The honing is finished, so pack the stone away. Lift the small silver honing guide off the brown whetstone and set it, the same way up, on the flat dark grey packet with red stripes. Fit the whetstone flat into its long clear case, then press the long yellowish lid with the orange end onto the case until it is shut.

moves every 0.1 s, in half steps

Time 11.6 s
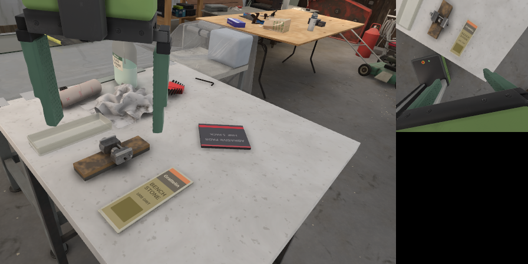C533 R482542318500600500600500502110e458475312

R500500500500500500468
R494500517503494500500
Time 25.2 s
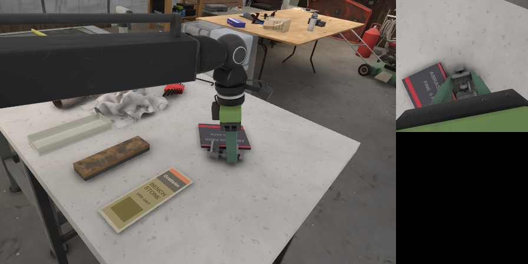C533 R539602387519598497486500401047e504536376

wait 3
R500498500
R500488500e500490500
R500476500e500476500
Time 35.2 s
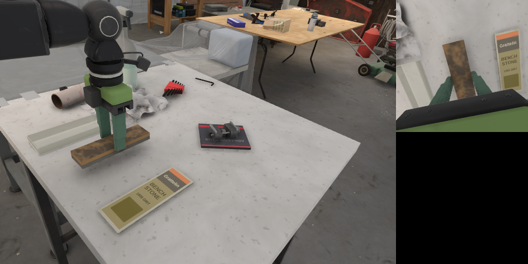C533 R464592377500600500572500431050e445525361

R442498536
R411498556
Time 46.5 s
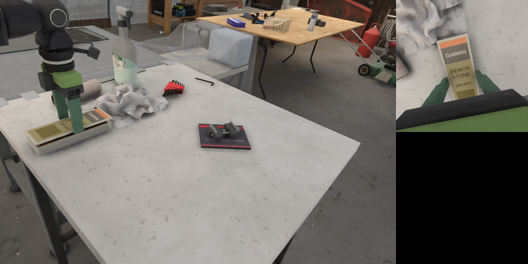C533 R432596397500600500572500431071e417529377

R500522500e500522500
hold
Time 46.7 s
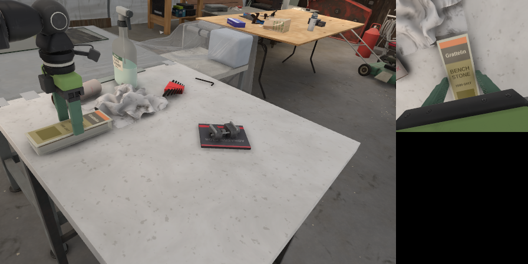C533 R432598397500600500572500431071e417531377

hold
hold
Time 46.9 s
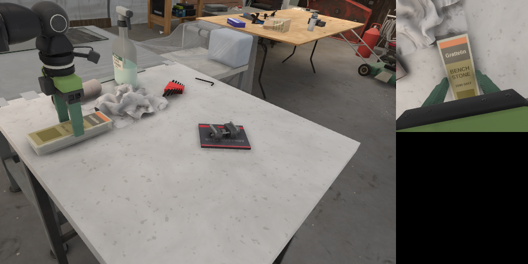C533 R432598397500600501572500431071e417532377

hold
R500500500
R500496500
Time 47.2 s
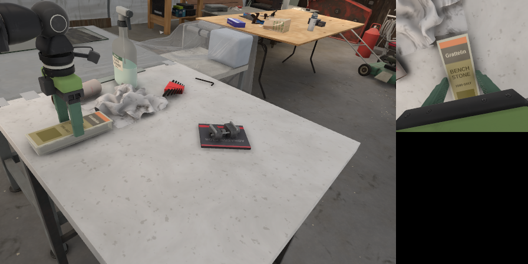C533 R432599397500600501572500431071e417532377

R500492500
hold
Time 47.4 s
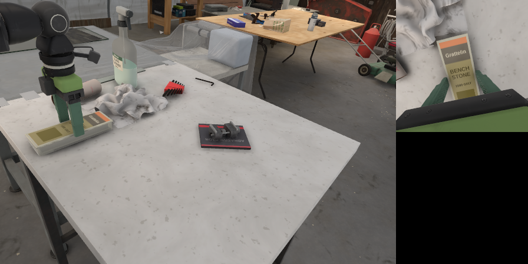C533 R432598397500600500572500431071e417531377

hold
hold
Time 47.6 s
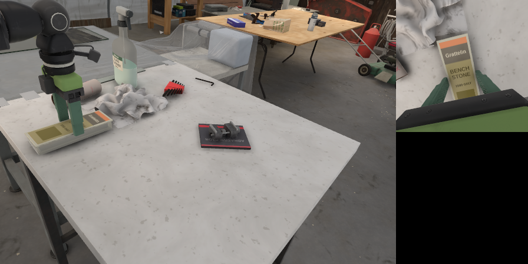C533 R432598397500600500572500431071e417531377

hold
hold
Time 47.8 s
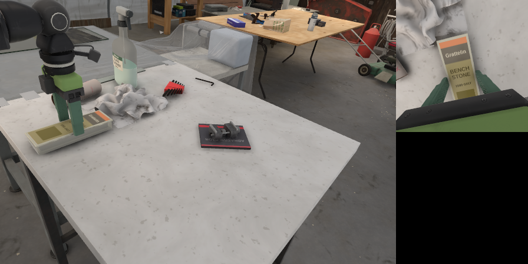C533 R432598397500600500572500431071e417531377

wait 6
R500502500
R500506500
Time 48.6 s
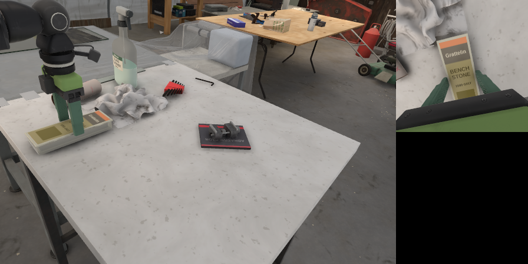C533 R432598397500600500572500431071e417531377

R500508500
hold
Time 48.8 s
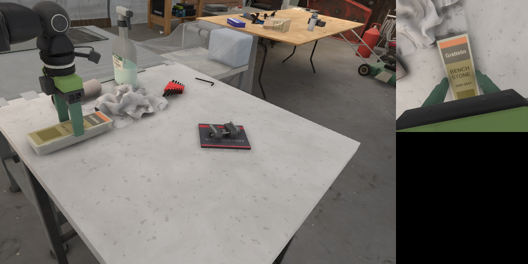C533 R432599397500600501572500431071e417531377

hold
hold
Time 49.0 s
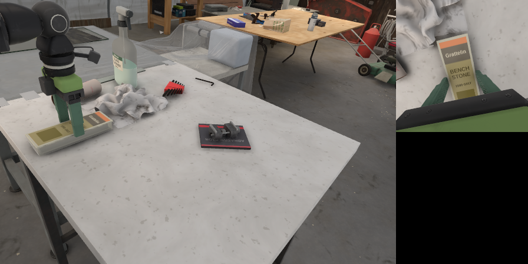C533 R432599397500600501572500431071e417532377

R500502500499500501521
hold
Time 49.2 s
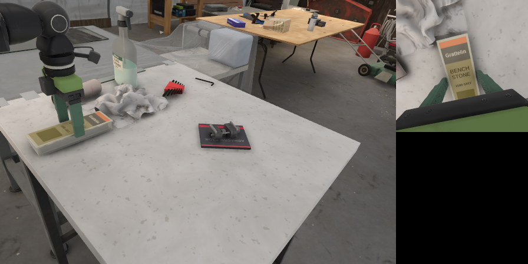C533 R432599397500600500572500431084e417532377

hold
hold
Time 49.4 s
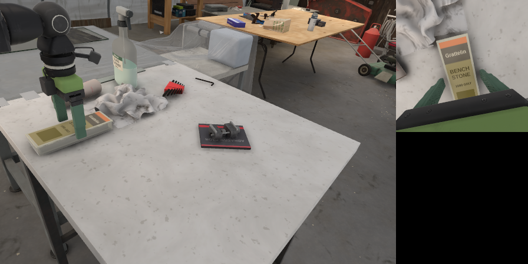C533 R432599397500600500572500431092e417532377

hold
hold
R500496500
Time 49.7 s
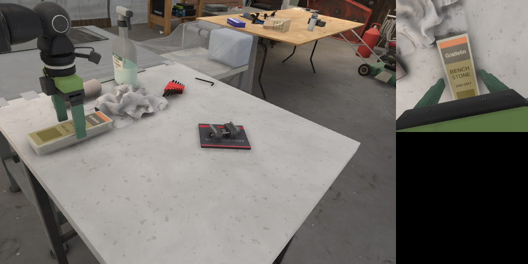C533 R432599397500600500572500431092e417532377

R500482500e497482500
R500464500e497464500
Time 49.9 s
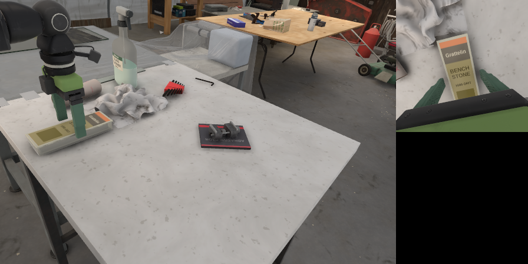C533 R432597397500600500572500431092e417531377

R499444501e497450500
R499434501e497444500
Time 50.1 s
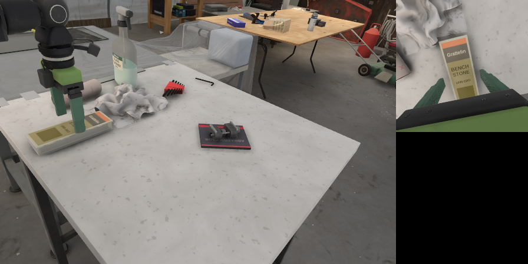C533 R432593397500600500572500431092e417527377

R500432500e497442500
R500436500e499442499
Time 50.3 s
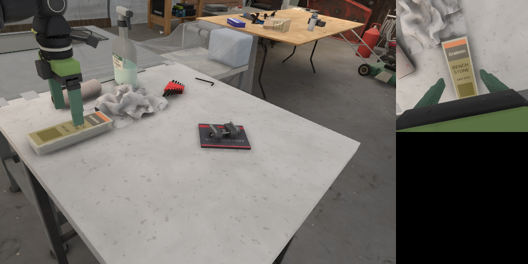C533 R432588397500600500572500431092e417522377

R500450500e499450499
R500468500
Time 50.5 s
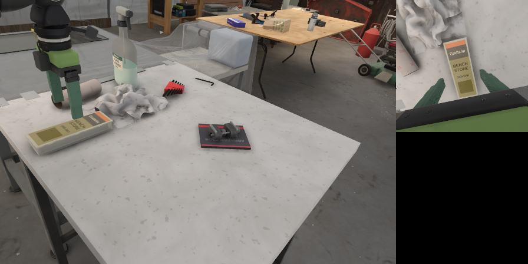C533 R432583397500600500572500431092e417517377

hold
hold
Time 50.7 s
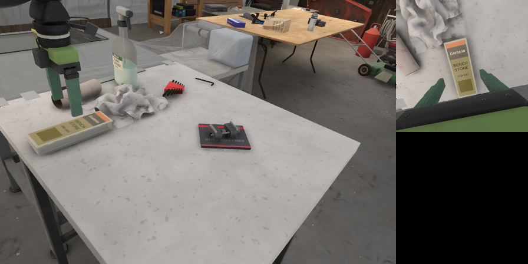C533 R432583397500600500572500431092e417516377

hold
hold
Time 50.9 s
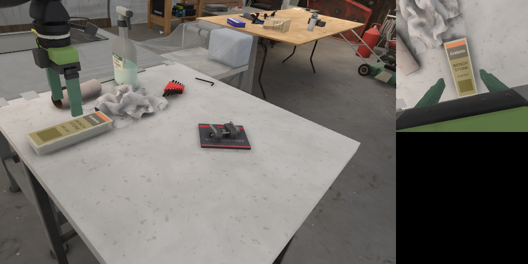C533 R432583397500600500572500431092e417516377

hold
hold
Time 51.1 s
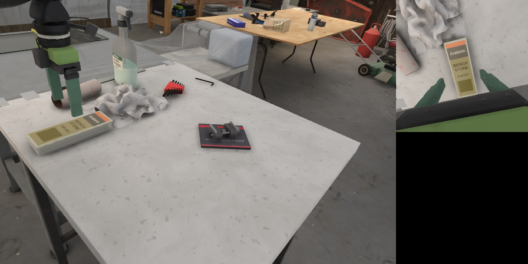C533 R432583397500600500572500431092e417516377

hold
hold
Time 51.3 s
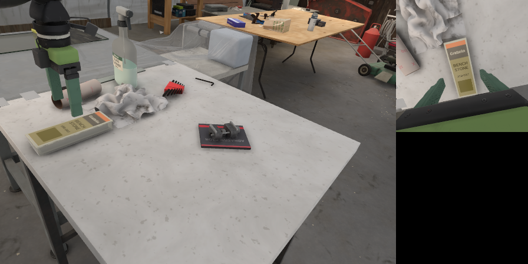C533 R432583397500600500572500431092e417516377

done
